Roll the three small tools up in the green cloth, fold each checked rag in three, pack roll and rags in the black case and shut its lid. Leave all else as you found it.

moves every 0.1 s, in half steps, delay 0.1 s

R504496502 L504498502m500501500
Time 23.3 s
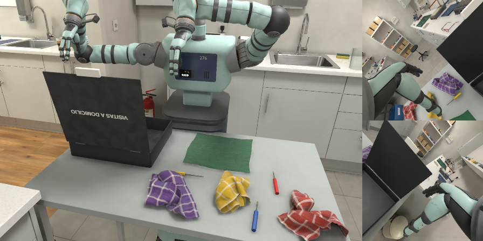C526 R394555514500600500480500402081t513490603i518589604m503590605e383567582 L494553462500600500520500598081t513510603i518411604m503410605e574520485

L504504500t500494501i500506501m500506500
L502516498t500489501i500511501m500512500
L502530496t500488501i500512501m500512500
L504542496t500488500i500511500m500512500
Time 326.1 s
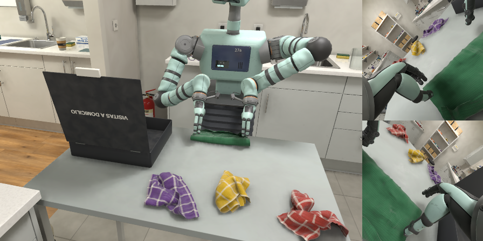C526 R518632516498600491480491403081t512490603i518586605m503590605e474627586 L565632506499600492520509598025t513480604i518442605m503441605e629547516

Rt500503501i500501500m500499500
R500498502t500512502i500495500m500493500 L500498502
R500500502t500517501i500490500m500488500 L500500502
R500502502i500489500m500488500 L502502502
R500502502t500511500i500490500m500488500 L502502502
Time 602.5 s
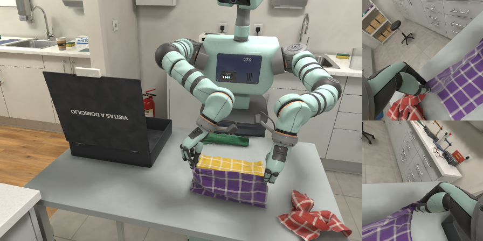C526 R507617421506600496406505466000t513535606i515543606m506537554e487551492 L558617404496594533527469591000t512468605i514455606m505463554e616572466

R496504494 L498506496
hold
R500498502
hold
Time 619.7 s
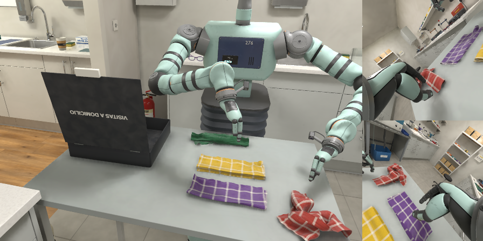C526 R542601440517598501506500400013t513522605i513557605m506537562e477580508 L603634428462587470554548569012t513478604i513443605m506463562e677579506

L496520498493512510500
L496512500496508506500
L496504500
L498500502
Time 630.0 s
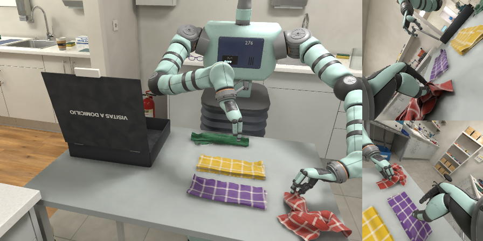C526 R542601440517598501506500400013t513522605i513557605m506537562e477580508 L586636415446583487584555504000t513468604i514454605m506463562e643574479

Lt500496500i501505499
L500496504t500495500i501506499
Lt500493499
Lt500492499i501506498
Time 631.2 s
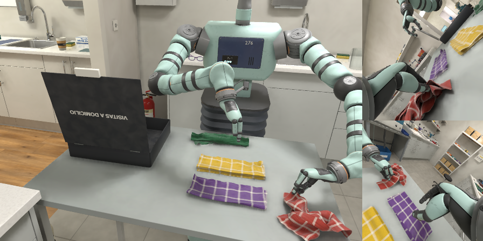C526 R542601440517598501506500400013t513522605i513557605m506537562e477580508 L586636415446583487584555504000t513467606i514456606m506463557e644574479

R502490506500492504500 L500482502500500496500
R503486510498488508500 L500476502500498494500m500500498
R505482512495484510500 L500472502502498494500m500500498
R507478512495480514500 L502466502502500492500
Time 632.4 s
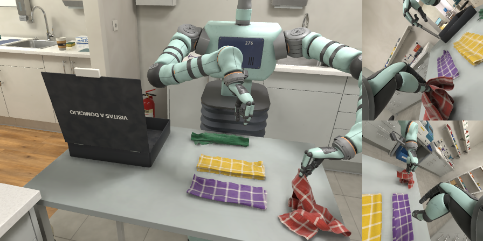C526 R546589447489599493549499413013t513522605i513557605m506537562e477569503 L588616414462592490592539509000t513467606i514456606m506462552e652550477

R511476517489476511500 L498450506503496488500
R513476517489476511500 L496450508503496488500
R513476517489474511500 L496448506503498490500
R513476519487474511500 L496450506503498490500
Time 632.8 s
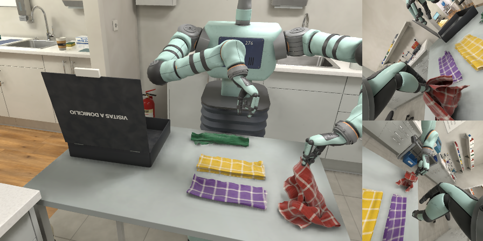C526 R549584449482597482565498424013t513522605i513557605m506537562e477566502 L588606415470595491594531512000t513467606i514456606m506462552e652539478

R511478517487476511500 L496450506503496490500
R513478517489476511500 L496448506503496490500
R513476517489476511500 L496450508505496490500
R511476517489474511500 L496450508505496490500
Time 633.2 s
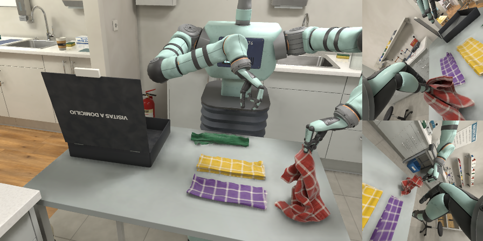C526 R552579452478593469579498439013t513522605i513557605m506537562e478564501 L587596415478597492596523515000t513467606i514456606m506462552e652528479

R511478517487474509500 L494450508503498490500
R513480515486476507500 L491454512503498490500
R513484511486476505500 L489458517503498490500
R514484509486474505500 L489460519503498490500
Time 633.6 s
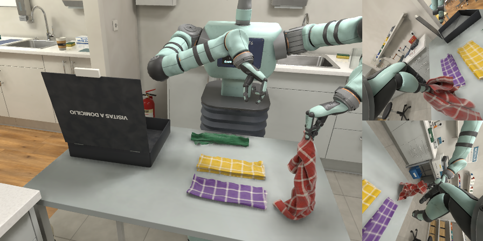C526 R555575455479587456589499455013t513522605i513557605m506537562e478563501 L586586417485599494597516518000t513467606i514456606m506462552e650519481

R514484509484474505500 L487460519505496490500
R514486509484476503500 L487460519505496490500
R514484509484476503500 L487460519504498492500
R514484509484474505500 L487460519502498492500
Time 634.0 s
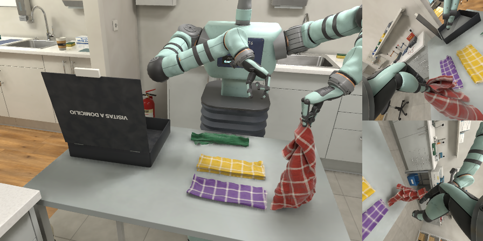C526 R559572455486580442596498474013t513522605i513557605m506537562e477565501 L584578421492600497598508521000t513467606i514456606m506462552e647511483

R514486507484476505500 L487462519503498490500
R512488507488480503500 L489466519504498492500
R508490506490482501500 L491472515502498494500
R506492504492486502500 L493478510502500496500
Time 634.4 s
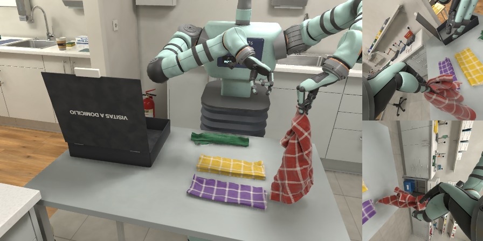C526 R562569456495573432600499491013t513522605i513557605m506537562e477566502 L582570424498600499597502522000t513467606i514456606m506462552e644504486

R504492504494492502500 L496484508502500496500e498500500
Le500504498
L500496504
hold
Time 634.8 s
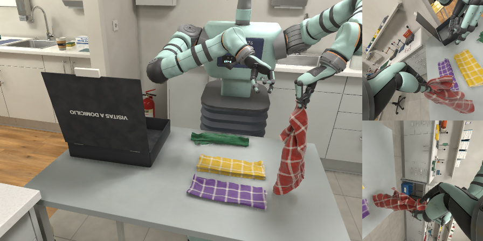C526 R563568456498571429600500497013t513522605i513557605m506537562e477566502 L581568425500600500597500523000t513467606i514456606m506462552e644504486

hold
hold
hold
hold
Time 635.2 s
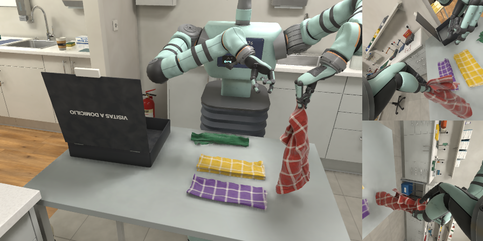C526 R563568456498571429600500497013t513522605i513557605m506537562e477566502 L581568425500600500597500522000t513467606i514456606m506462552e644504486

hold
hold
hold
hold
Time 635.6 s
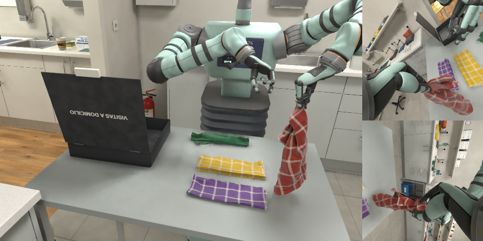C526 R563568456498571429600500496013t513522605i513557605m506537562e477566502 L582568425500600500597500523000t513467606i514456606m506462552e644504486

hold
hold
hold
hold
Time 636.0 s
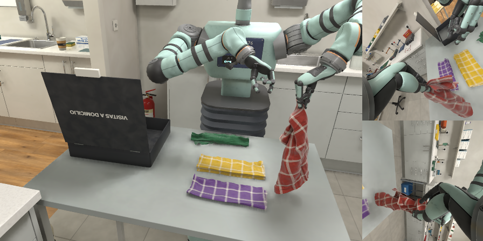C526 R563568456498571429600500496013t513522605i513557605m506537562e477566502 L581568425500600500597500522000t513467606i514456606m506462552e644504486

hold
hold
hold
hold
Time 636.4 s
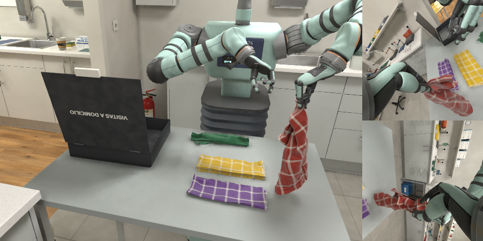C526 R563568456498571429600500496013t513522605i513557605m506537562e477566502 L581568425500600500597500522000t513467606i514456606m506462552e644504486

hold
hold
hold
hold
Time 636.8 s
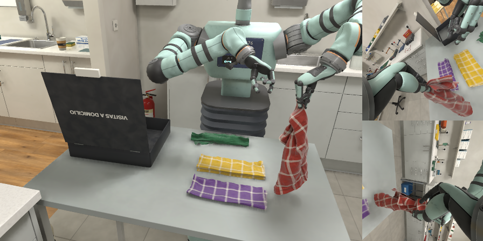C526 R563568456498571429600500496013t513522605i513557605m506537562e477566502 L581568425500600500597500522000t513467606i514456606m506462552e644504486

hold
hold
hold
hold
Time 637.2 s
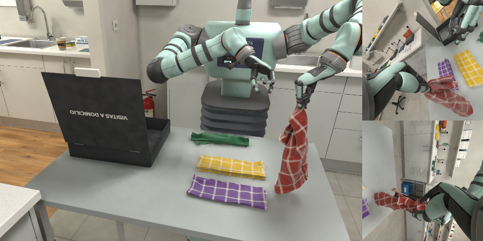C526 R563568456498571429600500496013t513522605i513557605m506537562e477566502 L581568425500600500597500522000t513467606i514456606m506462552e644504486

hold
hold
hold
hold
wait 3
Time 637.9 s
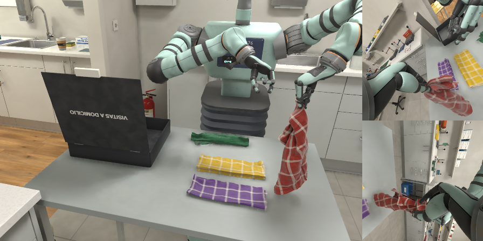C526 R563568456498571429600500496013t513522605i513557605m506537562e477566502 L581568425500600500597500522000t513467606i514456606m506462552e644504486

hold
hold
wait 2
R506496502498500500500
R512496501494500500500e516510497
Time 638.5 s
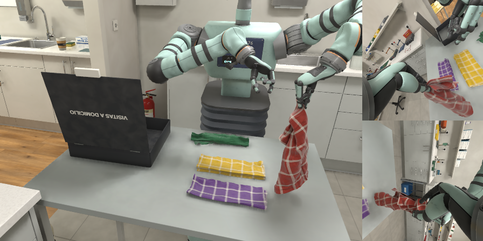C526 R563568456498571429600500496013t513522605i513557605m506537562e477566502 L581568425500600500597500522000t513467606i514456606m506462552e644504486

R520494497492502502500e522512495
R526492496488504501500e529506492
R534492496486506501500
R538494494484508501500
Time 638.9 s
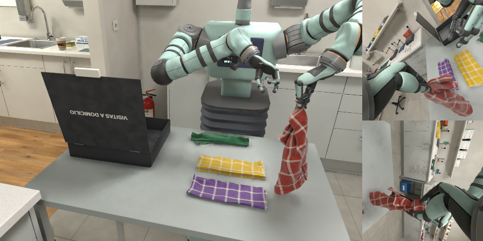C526 R568567455496565424600500494013t513522605i513557605m506537562e484567500 L581568425500600500597500523000t513467606i514456606m506462552e644504486

R539492492482508501500
R539492492482506501500
R539492492482506501500
R537494490484506501500
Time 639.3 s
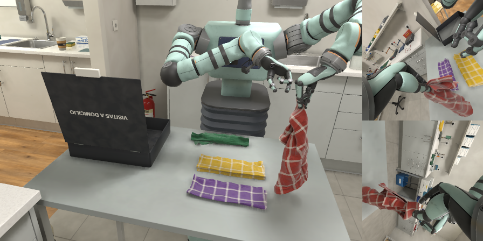C526 R577566452490555417599500489013t513522605i513557605m506537562e493568498 L582568425500600500597500523000t513467606i514456606m506462552e644504486

R525502479486506501500
R516510471486506501500
R506514468490504501500
R500514468494502500500
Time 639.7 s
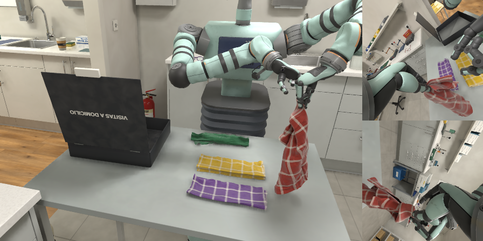C526 R583568446486546412599500484013t513522605i513557605m506537562e498569498 L582568425500600500597500523000t513467606i514456606m506462552e644504486

R498512472496502500500
R495510478
R495506484
R495502490
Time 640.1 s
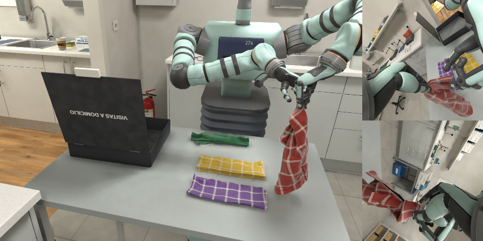C526 R583571440484544412598500483013t513522605i513557605m506537562e498570498 L582568425500600500597500523000t513467606i514456606m506462552e644504486

R496500498
hold
hold
R498496502
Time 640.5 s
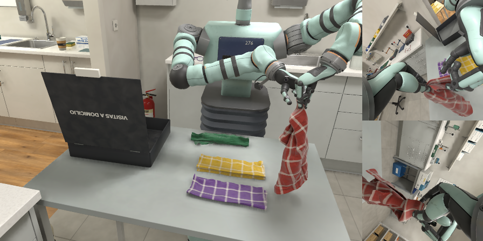C526 R582571438485544411599500483013t513522605i513557605m506537562e498570498 L582568425500600500597500523000t513467606i514456606m506462552e644504486

Rt500504500i500497500
Rt500507500i500495500
Ri500494500
Rt500506500i501494500
Rt500506500i501494500
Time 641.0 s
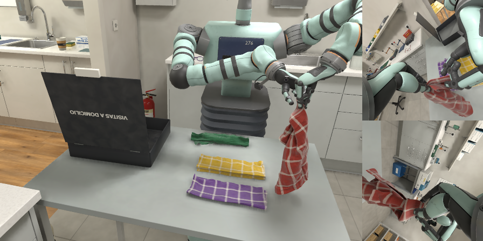C526 R582571438485544411599500483003t513529605i513551606m506537562e498570498 L582568425500600500597500523000t513467606i514456606m506462552e644504486

Rt500506500i501494500
Rt500506500i501494500
Rt500503499
Rt501507498i501493498m500500499
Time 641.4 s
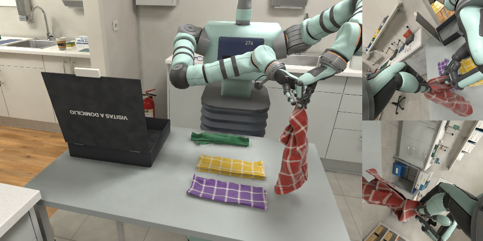C526 R582571438485544411599500483000t513533605i514546606m506537562e498570498 L582568425500600500597500522000t513467606i514456606m506462552e644504486

Rt501511496i502490496m500500497
Ri501490497
Rm500500497
Rt500510497m500500497
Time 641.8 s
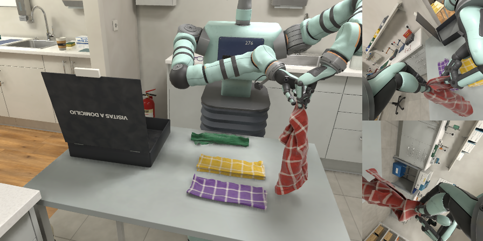C526 R582571438485544411599500483000t513533605i514546606m506537559e498570498 L582568425500600500597500522000t513467606i514456606m506462552e644504486

hold
R500496504m500500497
Rt501511497
R500498502m500500498
hold
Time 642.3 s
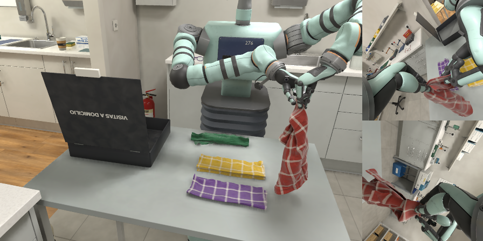C526 R582571438485544412598500483000t513533605i514546606m506537555e498570498 L582568425500600500597500522000t513467606i514456606m506462552e644504486

Rt501511497m500500499
R498496504
hold
Ri502489496
Rt501511496
hold
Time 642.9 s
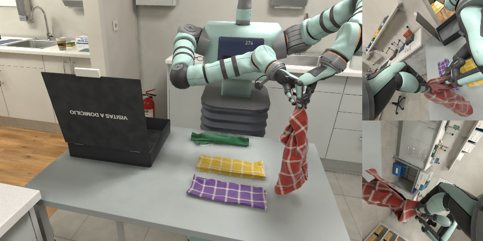C526 R583571438485544411599500483000t512534605i513547606m506537554e498570498 L582568425500600500597500522000t513467606i514456606m506462552e644504486

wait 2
Rt501511497
Lt501491497i501507498m500501503
Lt500502499i499496500m500501505
Lt500510499i499488500m500501508
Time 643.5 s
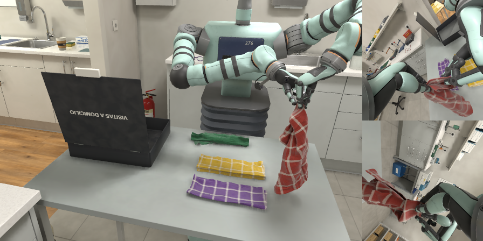C526 R583571438485544411598500483000t512535605i514547606m506537554e498570498 L582568425500600500597500523000t513468606i514456606m506463555e644504486

Lt500511498i498484500m500500505
Li499489499m500500505
Lt500504499i500495499m500500502
hold
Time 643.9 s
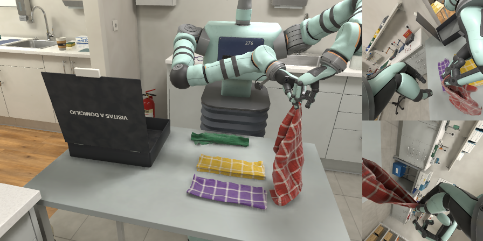C526 R583571438485544411598500483000t512535605i514547606m506537554e498570498 L582568425500600500597500523012t512478604i513443605m506463562e644504486

Li500501500m500500501
hold
hold
L502490500
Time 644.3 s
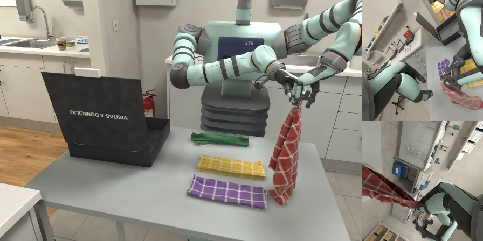C526 R583571438485544411598500483000t512535605i514547606m506537554e498570498 L582568425500600500597500523012t513478604i513443605m506463562e644504486

L506484496
R498494504 L511478491
L515476489502498502500
R498490504506500498500 L527482488510492505500
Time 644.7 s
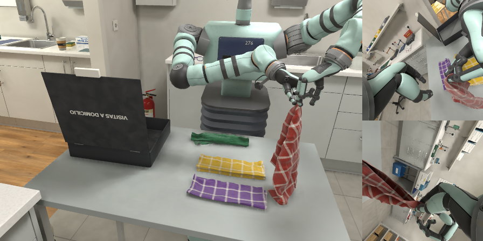C526 R582571438485544412599500483000t512535605i514547606m506537554e498569498 L584564423499600501597501523012t513478604i513444605m506463562e645504486

R498488504512502497500 L537490486518486505500
R498486504512504497500e502480494 L541494484522484505500
R498486504512504497500e500472492 L541496484522484507500
R496484506514504497500e499464490 L537500488520484507500e511530487
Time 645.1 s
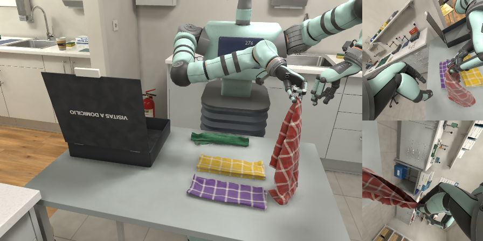C526 R582569439484552416598499481000t512535605i514547606m506537554e499565496 L593563420493598516594501534012t513478604i513444605m506463562e646508485

R494478506516508495500e502466492 L533504492520484507500
R496474504520512493500e510470493 L528510494518484507500
R496470504522514493500e508460492 L524516497515484509500
R494470504523514491500e506450492 L522520499514486509500
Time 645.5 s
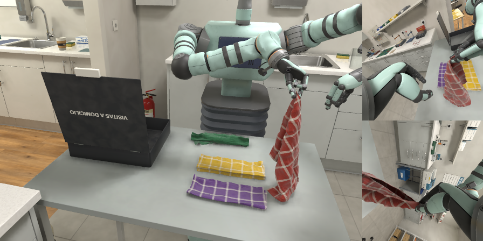C526 R581565439480565427596498472000t512535605i514547606m506537554e500557495 L600566418484595528589501546012t513478604i513444605m506463562e649513483

R494468504523514491500e508456494 L520518501514486509500
R494468502523516491500 L520518501514486509500
R494468502523516491500 L520520499514486509500
R494470504523514491500 L522520499515486509500
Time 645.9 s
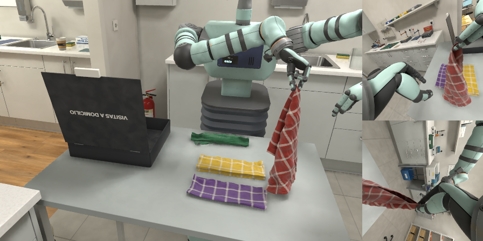C526 R580559440477578442592498461000t512535605i514547606m506537554e503548494 L605571417474590536583502555012t513478604i513444605m506463562e652518482

R494470502521514491500 L522518499515484509500
R494468502521516491500 L518518501514484509500
R492470504521516489500 L516522503514486509500
R492472502519516487500 L512524507513484513500
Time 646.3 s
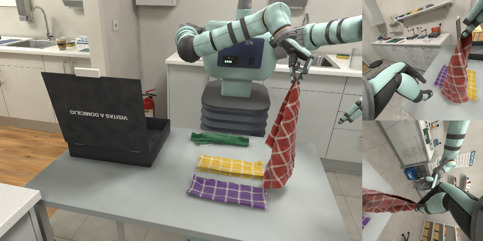C526 R579553440477588459587499450000t512535605i514547606m506537554e505542493 L609576417463583543576501565012t513478604i513444605m506463562e654523482

R492474502517518487500 L507526510513480515500
R494474502515520487500 L507528512513480515500
R494474502515520487500 L505528512513480517500
R492474502515518487500 L503528512513480517500
